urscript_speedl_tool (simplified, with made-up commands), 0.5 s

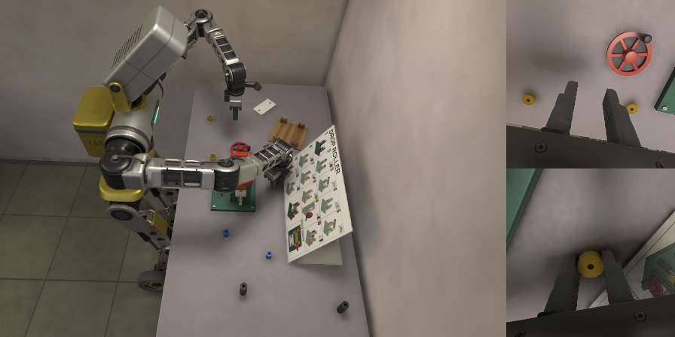R 159 1151 780, 0 100 0, 70 0 72, 26. L -11 1014 1021, 0 100 0, 0 0 -100, 29. Base. Camera 1166, 5 80 59, 100 -6 0

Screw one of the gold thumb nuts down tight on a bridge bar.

right: speedl(in_tool([0.004, -0.001, -0.080, 0.00, 0.00, -0.12]), a=5)
right: rq_move(254)
left: speedl(in_tool([0.000, 0.000, 0.000, 0.00, 0.00, 0.00]), a=5)
left: rq_move(187)
set_base([0.000, 0.000, 0.000])
